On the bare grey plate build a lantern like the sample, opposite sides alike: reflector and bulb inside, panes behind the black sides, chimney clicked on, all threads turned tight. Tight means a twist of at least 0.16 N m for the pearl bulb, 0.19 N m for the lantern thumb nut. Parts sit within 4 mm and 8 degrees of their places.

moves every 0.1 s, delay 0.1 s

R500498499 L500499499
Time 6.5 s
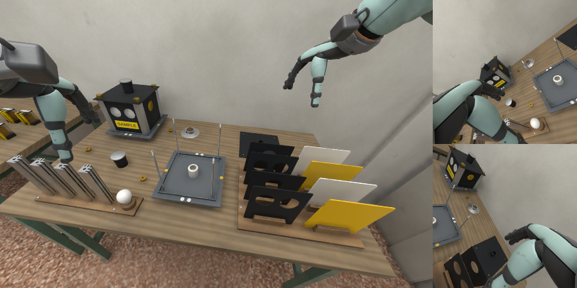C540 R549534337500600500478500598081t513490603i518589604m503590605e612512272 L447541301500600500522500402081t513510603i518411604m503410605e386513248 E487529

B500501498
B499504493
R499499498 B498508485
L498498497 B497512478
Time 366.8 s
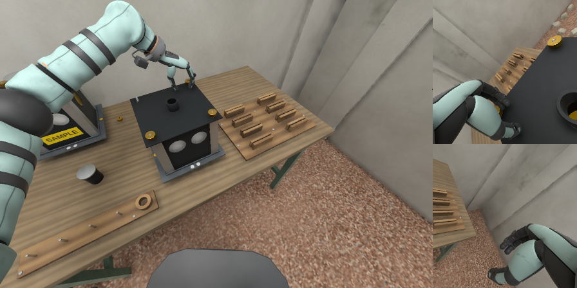C553 R606546313500600500560500580036t512515604i517564605m504564605e628523231 L471576368500600500408500462034t512483605i518439606m504435606e409547301 E502542

L489500511499486500500m499504499
L491501513500486500500
L493501513500486500500m499498501
L498501513500486500500m499497501
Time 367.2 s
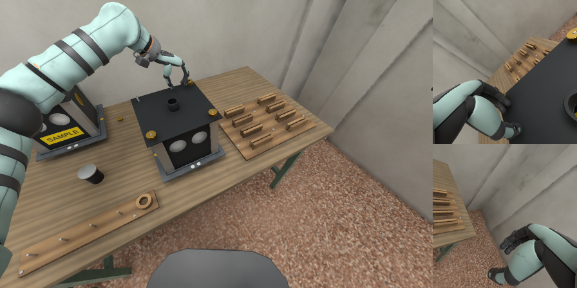C553 R607546313500600500560500580036t512515604i517564605m504564605e628523232 L467576371500600500417500444030t512483605i518439606m504443603e407546300 E502542

L504500511500486500500i499496500m499497501
L511499506500486500500m500497501
L516499501500486500500i500494501
L519498495501486500500i501494501
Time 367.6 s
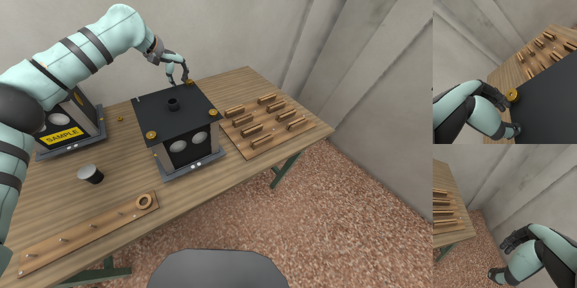C553 R607546313500600500560500580036t512515604i517564605m504564605e629523231 L468576376501600500432500426030t512483605i517442605m503439605e410545301 E502542

L520498489501486500500
L519498486500486500500
L516498486500487500500
L512498484500487500500i500503499
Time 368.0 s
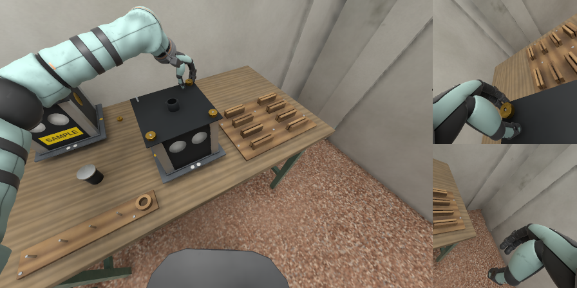C553 R606546313500600500560500580036t512515604i517564605m504564605e628523231 L476576373500600500450500413036t512483605i518435606m503435606e411541301 E502542

L506498483500486500500m501506499
L498498485500486500500i500502500m500507499
L491498490500486500500i500501500m500508498
L486499496500486500500
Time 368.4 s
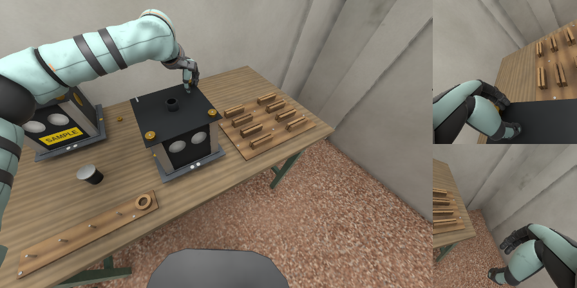C553 R606546313500600500560500580036t512515604i517564605m504564605e628523231 L478576367500600501469501405034t512483605i518437605m504436606e410538300 E502542

L483500500499486500500
L483501503499486500500
L485501505499486500500m499498501
L489500508500486500500m499497501
